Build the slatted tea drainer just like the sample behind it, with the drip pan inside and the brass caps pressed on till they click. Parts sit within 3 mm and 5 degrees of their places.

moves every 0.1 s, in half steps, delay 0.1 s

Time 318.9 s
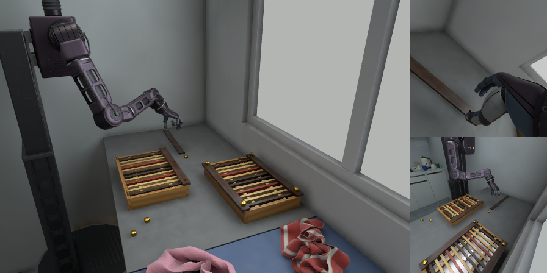C522 R458625580499600501593501537041t513512605i520566606m506566605r491534555l482532550e407586510

R486528591
R488536580
R490546566
R493558549499500498500
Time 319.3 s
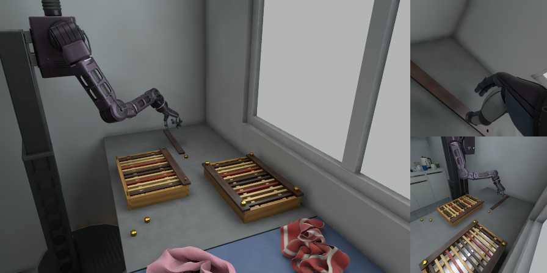C522 R456630598499600501593501537041t513512605i520566606m506566605r491534555l482532550e406586527

R495558531
R496550515
R496534505
hold
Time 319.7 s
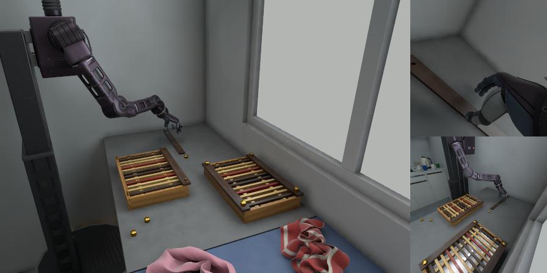C522 R455641605500600500593501537041t513512605i520566606m506566605r491534555l482532550e405584536

hold
hold
R499510498500502500500
R496520498
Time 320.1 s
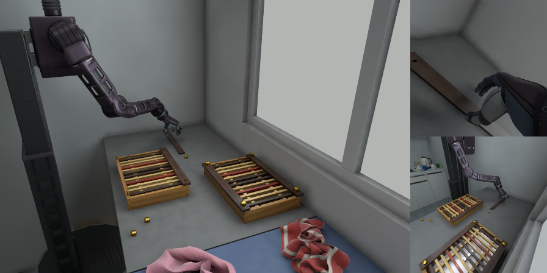C522 R455643605500600500593500537041t513512605i520566606m506566605r491534555l482532550e405584536

R494526499500502500500
R496526501
R498524501
R498520501
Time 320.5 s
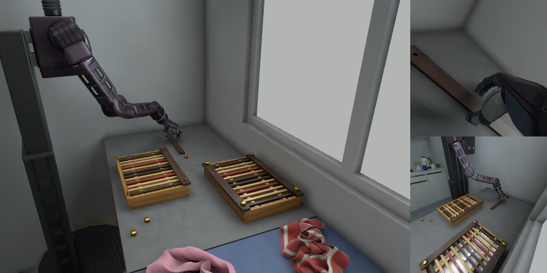C522 R455648605500600500593500536041t513512605i520566606m506566605r491534555l482532550e404584538

R498512501
hold
R500500500
hold
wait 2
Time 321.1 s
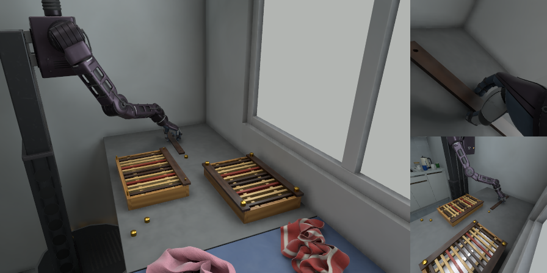C522 R455651605500600500593500536041t513512605i520566606m506566605r491534555l482532550e404584539

Rt500505500i500495500m500495500
hold
Rt500505500i500494500m500495500
Rt500505500i500494500m500495500
Rt500504500i500494500m500495500
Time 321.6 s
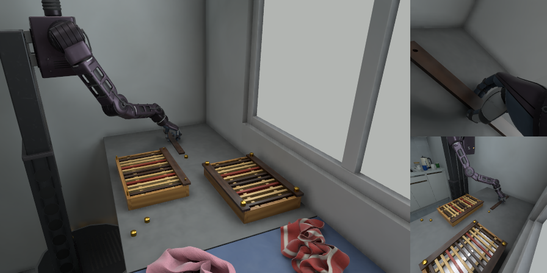C522 R455650605500600500593500536032t513517605i520561606m505561605r491534555l482532550e404584539

Rt500504500i500494500m500495500
Rt500499500i500499500m500497500
Rt500505499i500497499m500499499
Rt501511498i499496499m500497499r500500498l500501498
Rt501515497i499494498m500496498l501500498
Rr500500498
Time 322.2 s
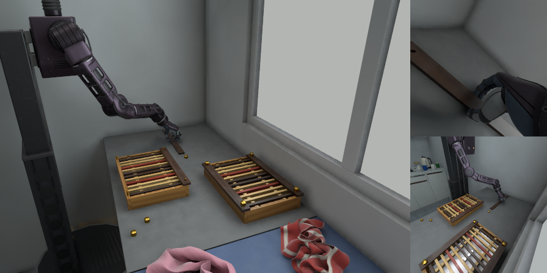C522 R455651605500600500593500536026t513518605i520557606m506558605r491534555l482533549e404584539

Ri499492498m499494498r500500498l501500498
Rr500500498
Rr500500498l500500498
hold
Rr500500498l500500498
Rl501499499
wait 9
R497482500e505502489
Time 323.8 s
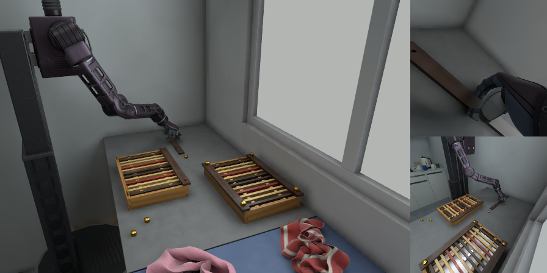C522 R455651605500600500593500536025t512519605i520557605m505557605r492534550l483532545e404584539

R496462498e505506479
R495436489e503510463
R491418477
R485412454
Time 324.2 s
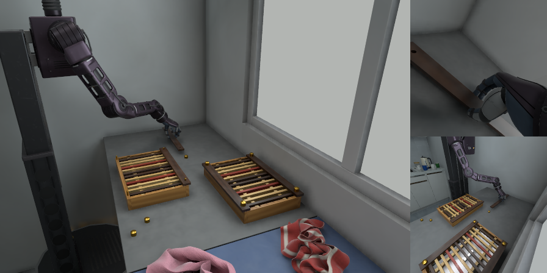C522 R454644604500600500593500536025t512519605i519557606m505557605r492534550l483532545e405585535

R478418435
R471436418
R468452405
R465470398
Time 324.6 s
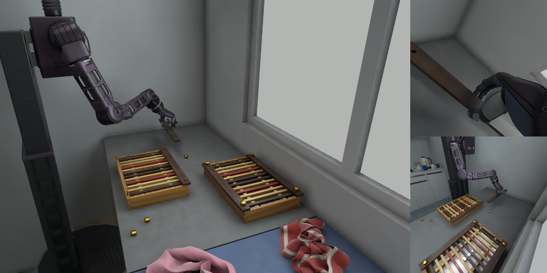C522 R451628593500600501593500536025t512519605i519557606m505557605r492534550l483532545e403588521

R465482395e479496390
R465494395
R464498393
R464500393500498500500
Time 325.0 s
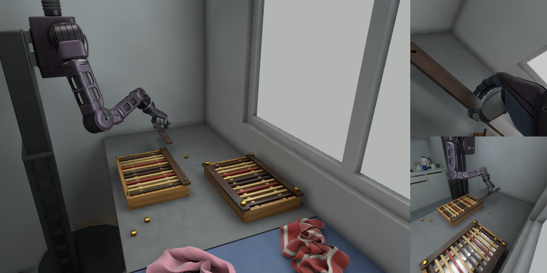C522 R444624572500600501593500536025t512519605i519557606m505557605r492534550l483532545e398587500

R464500393
R464500393
R465500395497500500500
R466500397e476430397
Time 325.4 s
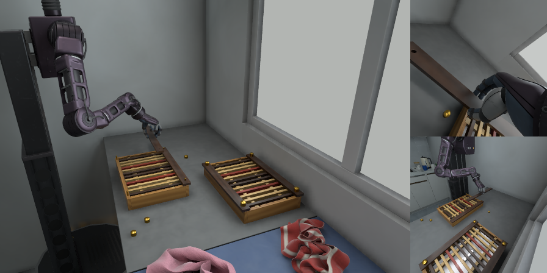C522 R437624550500600501593500537025t512519605i519557606m505557605r492534550l483532545e391580478

R467502394
R467502394500498500500
R465500395
R466500399
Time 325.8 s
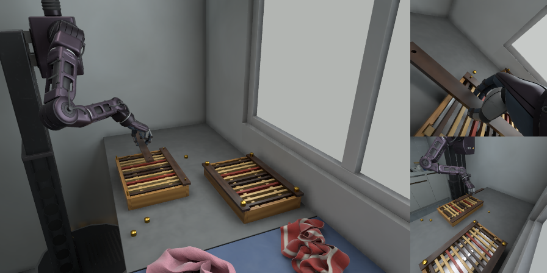C522 R430624529500600500593500538025t512519605i519557606m505557605r492534550l483532545e385565458

R466502404
R469506407
R469510411
R475510430498498501500
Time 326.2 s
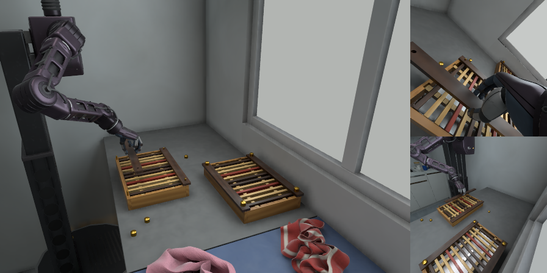C522 R423624509500600501592500538025t512519605i519557606m505557605r492534550l483532545e378547446

R481512449497498502500e431488500
R489512464e384526526
R490510468499502498500e381534535
R489514471e420522529
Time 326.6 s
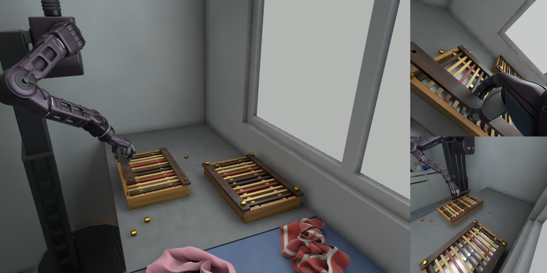C522 R419626498499600500592501539025t512519605i519557606m505557605r492534550l483532545e364543446

R491522477e467512516
R497518485e490506507
R499510496e498502501
hold
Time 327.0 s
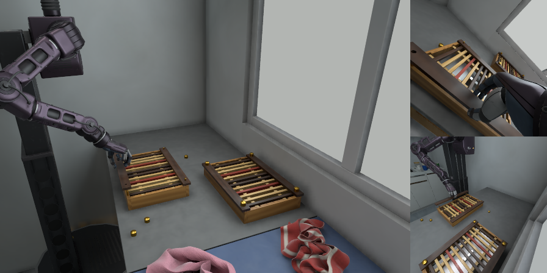C522 R417630492500600500592500539025t512519605i519557606m505557605r492534550l483532545e354547450

hold
hold
hold
hold
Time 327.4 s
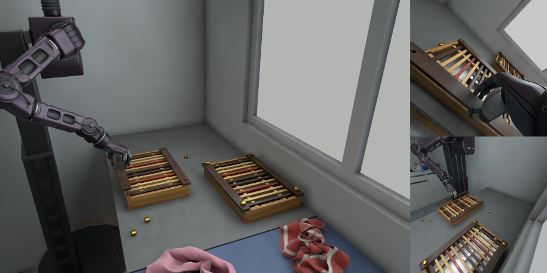C522 R417630492500600500592500538025t512519605i519557606m505557605r492534550l483532545e353547450

R503500505
hold
hold
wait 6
R500502503497500500500
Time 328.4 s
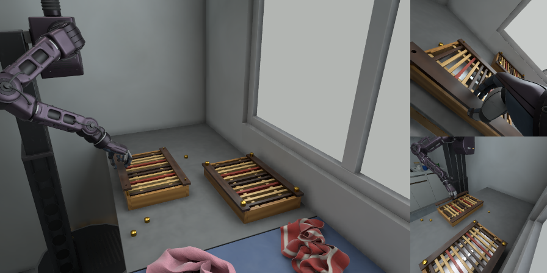C522 R417630492500600500592500538025t512519605i519557606m505557605r492534550l483532545e354547450

R500506503
R500510503497500500500
R500512503498500501500
R498512501
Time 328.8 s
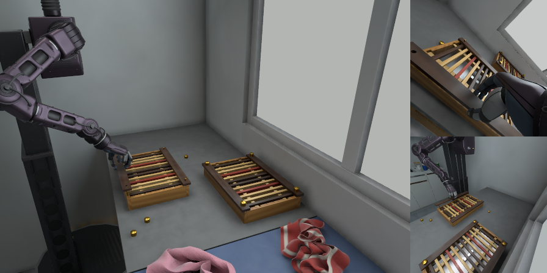C522 R417632493500600499592500538025t512519605i519557606m505557605r492534550l483532545e353548451

R501512502501500502500
R502512503
R505510504500498500500
R505506504500496500500
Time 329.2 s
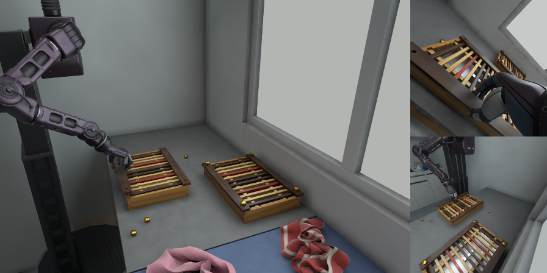C522 R417634492499600499592501539025t512519605i519557606m505557605r492534550l483532545e354550451

R505504504500496500500
R502506503501498502500
R500508503503502500500
R498508501503502500500
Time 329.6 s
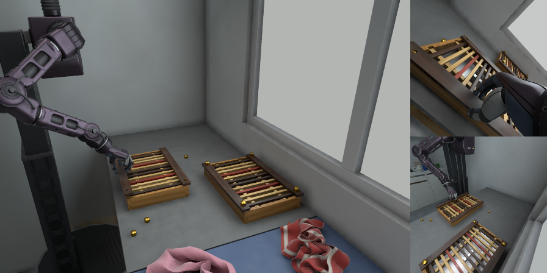C522 R418635493499600500592501540025t513518605i519556605m505557605r492534550l483532545e356550451

hold
hold
hold
R501504502
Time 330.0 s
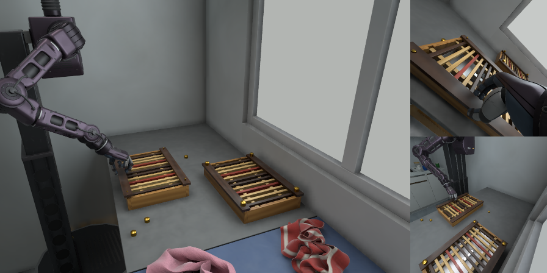C522 R417636492499600501592501540025t512519605i519556605m505557605r492534550l483532545e355550451

R502508503
R502510503
hold
R500502503
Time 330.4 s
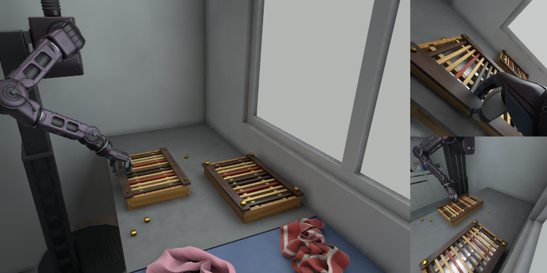C522 R418638493499600501592501540025t512519605i519556605m505557605r492534550l483532545e356551452

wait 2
Rt500507499i500496499m500497499
Rt500499500i500499500m500499500
Rt500498500i500502500m500502500
Rt500496500i500505500m500505500
Rt500493500i500510500m500509500r500500501l500500501
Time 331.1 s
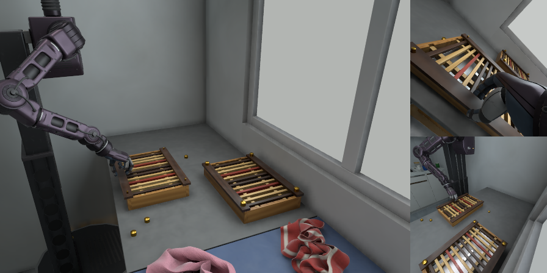C522 R418638493499600501592501540029t512516605i520558606m505558605r492534550l483532545e356552452

Rt500494500r500500503
Rt500498500i500505500l500501503
Rr500501503
Rr500500503l500500502
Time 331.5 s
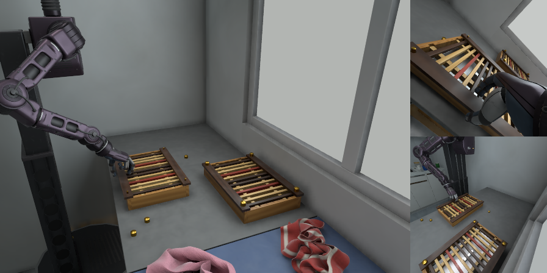C522 R418638493499600501592501540042t512511605i520566606m505566605r492534553l482532547e356552452

Rr500500502
R501490502l500500501
R501472502r500500501
R510454515500498500500
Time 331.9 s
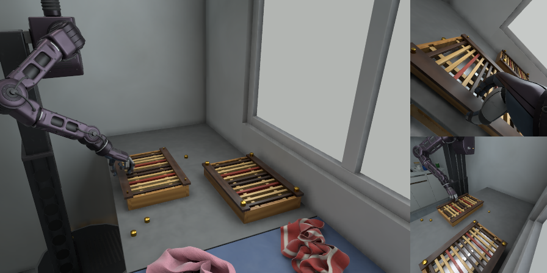C522 R418637492499600501592501539041t512512605i520566606m505566605r492534555l482532549e356551451

R529444534500492500500l500500501
R550446557500486500500
R567462575500482500500
R574478585500480500500
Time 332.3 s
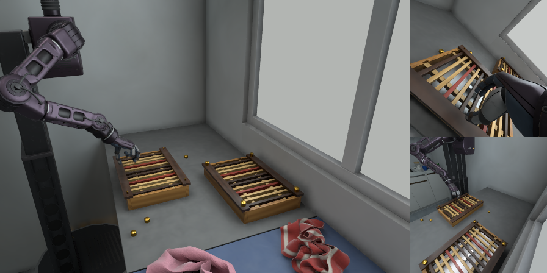C522 R424627500499600501589501545041t512512605i520566606m505566605r492534556l482532550e362548448

R578488587500480500500
R579492588500480500500
R579496588499480498500
R579496588499480498500
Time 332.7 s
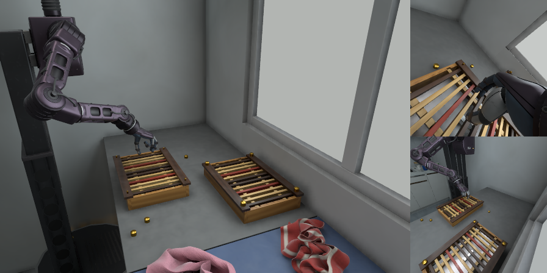C522 R440625516499600500582501557041t512512605i520566606m505566605r492534556l482532550e383555450

R579498588500478500500
R578500587500480500500
R578502587502480499500
R574508585502480499500
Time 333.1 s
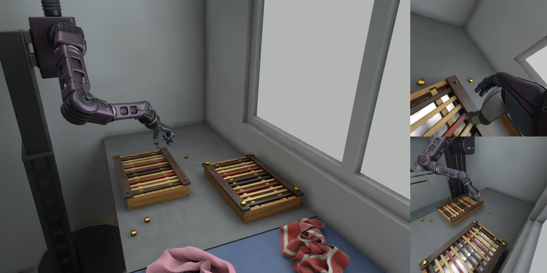C522 R455625533499600499574501568041t512512605i520566606m505566605r492534556l482532550e403562461

R571514580502482499500
R564522573502484499500
R557532567500484497500
R545544554500486497500
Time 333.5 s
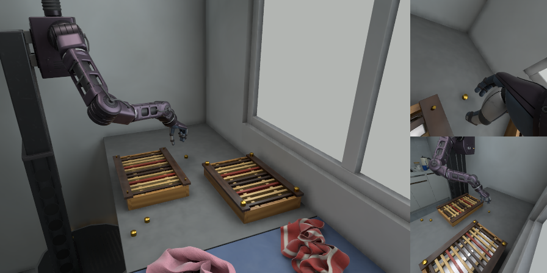C522 R469629548499600500565501576041t512512605i520566606m505566605r492534556l482532550e416568476

R534558542500490500500
R521560527
R510552515500498500500
R503534505
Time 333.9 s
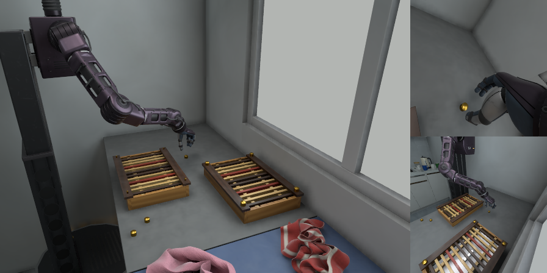C522 R476640555499600499560501580041t512512605i520566606m505566605r492534556l482532550e421572489

R498516501
hold
hold
hold
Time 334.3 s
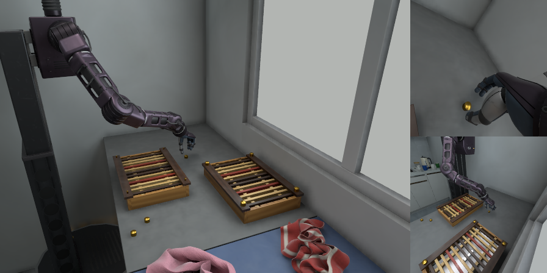C522 R476643555499600500559501580041t512512605i520566606m505566605r492534556l482532550e421574492

hold
hold
R497498500
hold
R497498500
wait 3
R498510501t500505500i500495500m500495500
R498520501500500497500
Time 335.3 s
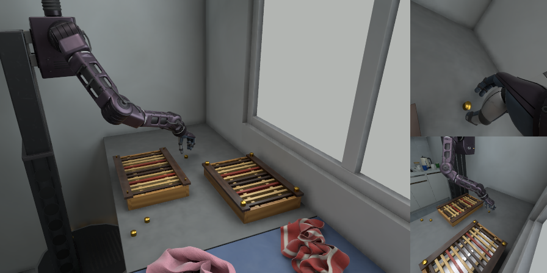C522 R476643555499600500560501580041t512512605i520566606m505566605r492534556l482532550e421573491

R498526501t500506500i500494500m500495500
R497526500i500498500m500499500
R498524501t501508498i500496499m500497499r500500498l500501499
R498522501t500503499i500498499m500499499r500500499l500501500
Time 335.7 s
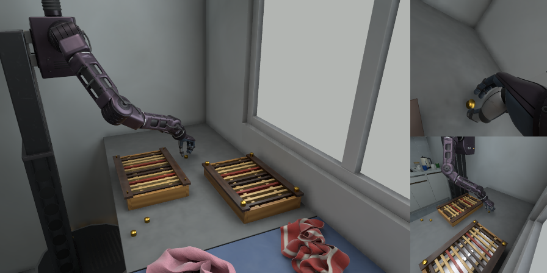C522 R476647555500600500560500580030t512518605i520561606m505561605r492534556l482532550e421575493

Rt500500499i500499500m500499500r499500500
Rt500497501r500500501
hold
hold
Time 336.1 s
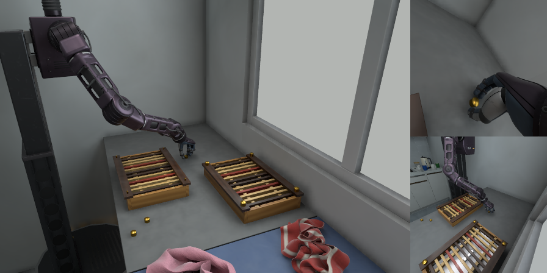C522 R476650555501600500560500580028t513519605i520559605m505560605r492534555l482533550e421575495

R498500501
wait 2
Rt499505501i499498501m499497501
Rt500507500i499496499m499496499
Rt500508500i499495499m499495499
Rt501510499i499495499m499495498
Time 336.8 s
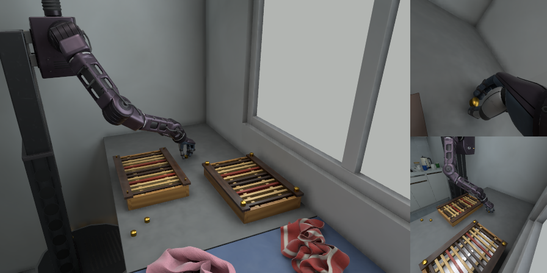C522 R476650555501600500560500580021t512523605i519557605m504557605r492534555l482533550e421575495

Rt501509499i500496500m499496499
Rt501510498i500496499m500496499
Rt501510497i500495498m500496499
Rt500510498m500496499
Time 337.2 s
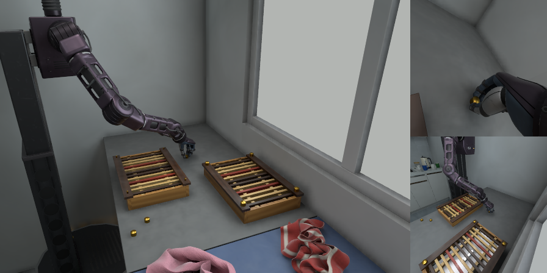C522 R476650555501600500560500580012t513529605i519554605m503553604r492534555l482533550e421575495

Rt500510497
Rt499510497i499495499
Rt499511497
hold
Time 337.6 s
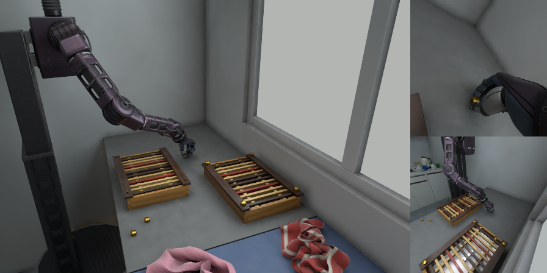C522 R476650555501600500560500580011t513530605i519555605m503553604r492534555l482533550e421575495

hold
R498484501
R497466500
R494440499
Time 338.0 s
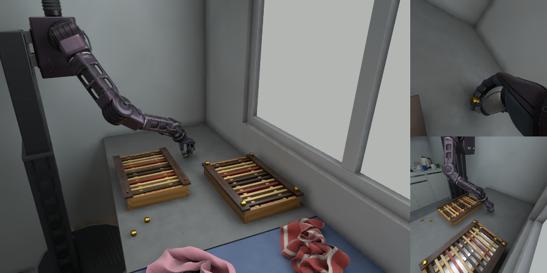C522 R476649555501600500560500580011t512531605i519555605m503553604r492534555l482533550e421575495

R486420498
R473408492
R456414487
R432434480
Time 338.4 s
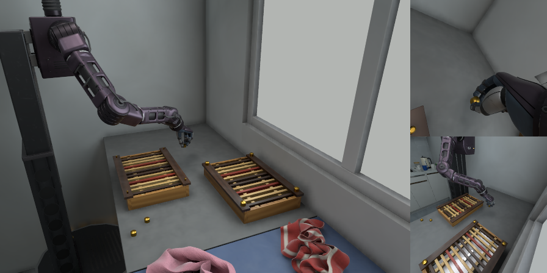C522 R473633554501600500560500580011t512531605i519555605m503553604r492534555l482533550e420572486

R414462475497498500500
R408490474
R418506477
R441518483
